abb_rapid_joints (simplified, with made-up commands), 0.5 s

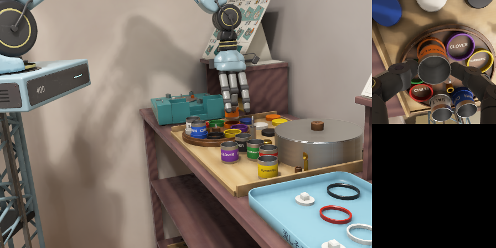R joints -58 46 -26 102 24 39 94, 585 402 106, 2 -7 -100, 28 -96 7, 40, tips 0 -33 176, 30 95 176, 0 31 178, -30 108 171. Torso joints 561. Camera 700 -925 402, -20 95 -26, 98 18 -7
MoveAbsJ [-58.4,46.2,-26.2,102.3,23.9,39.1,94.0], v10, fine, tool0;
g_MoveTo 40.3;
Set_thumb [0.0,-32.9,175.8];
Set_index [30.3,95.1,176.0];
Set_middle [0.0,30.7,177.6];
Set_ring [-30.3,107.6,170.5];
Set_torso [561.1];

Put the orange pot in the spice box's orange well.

MoveAbsJ [-58.1,46.3,-25.7,102.7,24.3,38.1,93.5], v10, fine, tool0;
g_MoveTo 25.7;
Set_thumb [0.0,-21.7,173.2];
Set_index [30.3,95.8,176.0];
Set_middle [0.0,13.7,172.6];
Set_ring [-30.3,108.0,170.4];
